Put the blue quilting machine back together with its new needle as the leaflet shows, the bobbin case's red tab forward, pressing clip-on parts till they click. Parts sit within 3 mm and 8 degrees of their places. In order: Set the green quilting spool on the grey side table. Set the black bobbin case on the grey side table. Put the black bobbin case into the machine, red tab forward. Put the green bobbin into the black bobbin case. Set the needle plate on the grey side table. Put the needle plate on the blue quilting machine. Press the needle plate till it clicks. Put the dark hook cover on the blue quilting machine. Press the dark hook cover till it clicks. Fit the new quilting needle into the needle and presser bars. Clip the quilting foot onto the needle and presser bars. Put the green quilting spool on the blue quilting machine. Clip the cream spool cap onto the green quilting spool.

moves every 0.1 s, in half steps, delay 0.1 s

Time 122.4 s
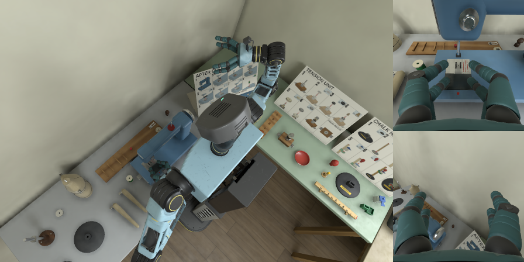C566 R546677406405528513510490599112t519434631i519566631m481566631r481434631e620733412 L486795320436547561569500572048t519532633i519469633m481469633r481531633e485748222

Lt500532498i500466498m500465498r500535498
Lt500522497i500476497
hold
hold
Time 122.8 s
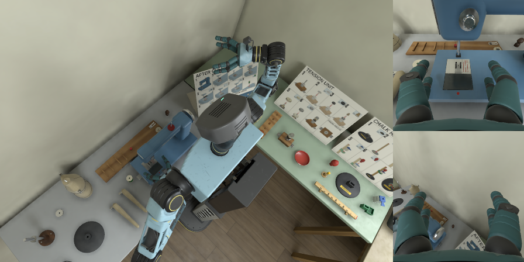C566 R546677406405528513510490599112t519434631i519566631m481566631r481434631e620733412 L486795320436547561569500572110t519564632i519437632m481437632r481563632e485748222

L499500498i500498499
L493500494500502500500t500492499i500508499m500508499r500492499
L471502482503508503500t500488500i500512500m500512500r500488500
L444504469506516504500t500489500
L412506458507526506500t500488500i500511500m500510500r500490500
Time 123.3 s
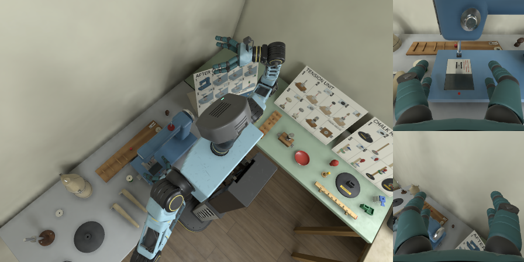C566 R546677406405528513510490599112t519434631i519566631m481566631r481434631e620733412 L484796318437546562570500571098t519557631i519443632m481443632r481557632e480744221

L389506456507534506500t500489499i500510499m500510499r500490499
L374504465504540505500t500489496i500510499m500510499r500490499
L370502484501544502500t500488487i500510492m500510493r500489493
L376500507495546498500t500484482i500513486m500513486r500487486
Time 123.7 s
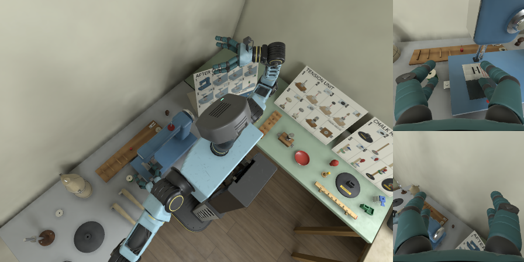C566 R546677405405528513510490599112t519434631i519566631m481566631r481434631e620733412 L470796313447542573581500559076t519545630i519453631m481452631r481548631e464729221

L387498529490548496500t500486485i500516483m500516483r500484483
L401496549485546495500t500490489i500513485m500514485r500487485
L415494563483546494500t500491494i500510489m500510489r500490489
L431496574481546495500t500491497i500508493m500508493r500492493
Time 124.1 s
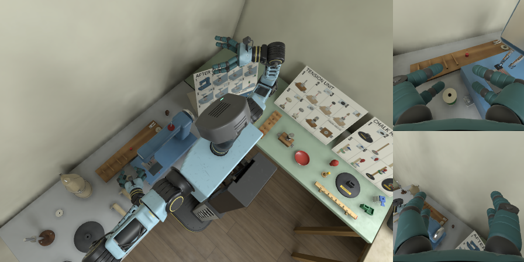C566 R546677406405528513510490599112t519434631i519566631m481566631r481434631e620733412 L452797317468545583593500536042t519528612i519469616m481469616r481531616e453711227

L447496578479544496500t500490499i500509496m500508496r500492496
L458502573480540498500t500495499i500510498m500510498r500490498
L471504566482536499500i500502499m500505499r500495499
L480506562487538499500t500493496i500509495m500508495r500492495e508584514
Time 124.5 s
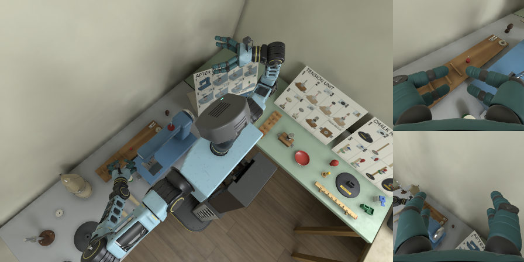C566 R546677406405528513510490599112t519434631i519566631m481566631r481434631e620733412 L442797330492556583600500510021t519517609i519481609m481480609r481520609e453718228

L487510564489542500500t500499500i500502499m500502499r500498499
L494514565492546501500t500494497i500511494m500510494r500490494
L499518565494550500500t500502502i500501502m500501502r500499502
L505520561496550500500t500497499i500504499m500504499r500496499
